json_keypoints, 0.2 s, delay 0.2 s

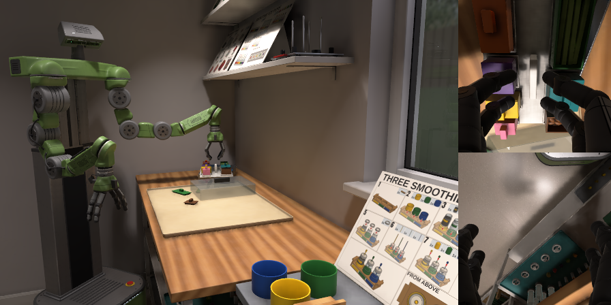R 399 -229 38, 0 0 -100, 0 100 0, 126, tips 18 -74 147, 18 74 147, -18 74 147, -18 -74 147. L 444 554 132, 1 1 -100, 86 51 1, 29, tips 18 16 146, 18 -29 147, -18 -33 147, -18 16 146. Base. Camera 1421 -1184 480, -45 88 -16, 89 45 -1
{"right": {"points": [399.6, -228.6, 157.5, 399.4, -301.7, 37.6, 399.4, -155.6, 37.4], "thumb": [18.4, -73.9, 146.7], "index": [18.4, 73.7, 146.7], "middle": [-18.4, 73.7, 146.7], "ring": [-18.4, -73.7, 146.7]}, "left": {"points": [443.5, 552.4, 252.1, 465.4, 566.4, 132.4, 422.9, 541.5, 131.9], "thumb": [18.0, 16.2, 146.2], "index": [18.4, -29.1, 146.7], "middle": [-18.4, -32.8, 146.8], "ring": [-18.4, 15.6, 146.2]}, "base": [0.0, 0.0, 0.000]}

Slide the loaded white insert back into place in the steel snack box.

{"right": {"points": [399.8, -228.5, 157.4, 399.6, -301.6, 37.4, 399.6, -155.5, 37.3], "thumb": [18.4, -73.8, 146.7], "index": [18.4, 73.6, 146.7], "middle": [-18.4, 73.6, 146.7], "ring": [-18.4, -73.6, 146.7]}, "left": {"points": [447.1, 546.7, 250.4, 463.7, 557.0, 130.4, 430.5, 537.3, 130.3], "index": [18.4, -17.1, 146.8], "middle": [-18.4, -19.7, 146.9], "ring": [-18.4, 15.0, 146.0]}, "base": [0.1, -0.2, 0.000]}
